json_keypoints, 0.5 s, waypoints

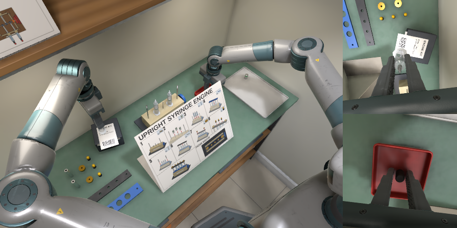R 714 -214 22, 0 0 -100, -98 -18 0, 26. L 663 345 253, 0 0 -100, 98 19 0, 21. Base. Camera 138 333 977, 49 -27 -83, -49 -87 0
{"right": {"points": [714.0, -213.9, 141.6, 736.5, -209.3, 21.5, 690.9, -217.8, 21.6]}, "left": {"points": [663.3, 345.0, 372.9, 682.9, 349.1, 252.9, 643.1, 341.5, 253.0]}, "base": [0.0, 0.0, 0.000]}

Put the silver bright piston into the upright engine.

{"right": {"points": [713.8, -226.9, 187.7, 742.3, -221.2, 67.6, 684.8, -231.8, 67.7]}, "left": {"points": [663.3, 344.8, 373.0, 679.1, 348.2, 253.0, 646.9, 342.1, 253.1]}, "base": [0.1, -0.1, 0.000]}
